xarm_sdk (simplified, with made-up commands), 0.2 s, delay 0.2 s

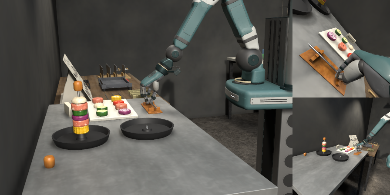R 509 28 879, 3 -10 -99, 98 18 1, 0, tips 15 37 124, 16 53 126, 6 44 70. Base. Camera 536 1433 1200, -1 -98 -21, -100 2 -3
arm.set_servo_cartesian([508.5, 27.5, 879.1, 179.5, 6.0, 100.2])
arm.set_gripper_position(0)
arm.move_thumb(15.1, 37.3, 124.1)
arm.move_index(16.3, 53.4, 125.6)
arm.move_middle(6.3, 43.9, 70.2)
base.move(0.0, 0.0, 0.0)

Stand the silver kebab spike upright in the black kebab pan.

arm.set_servo_cartesian([508.6, 27.6, 880.8, 179.5, 6.2, 99.9])
arm.move_thumb(16.2, 47.5, 120.7)
arm.move_index(17.6, 44.9, 122.3)
arm.move_middle(6.3, 44.0, 65.4)
